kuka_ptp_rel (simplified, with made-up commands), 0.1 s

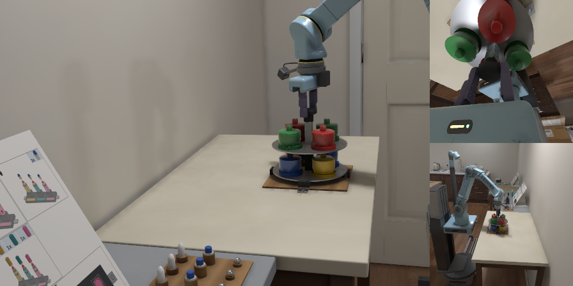R joints 14 16 -12 110 -14 64 154, 452 -176 1031, -1 0 -100, -33 -94 0, 38. Torso joints 489. Base. Camera 265 1160 1287, 31 -92 -24, -95 -30 -6

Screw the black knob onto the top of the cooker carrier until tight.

GRIP(53.2)
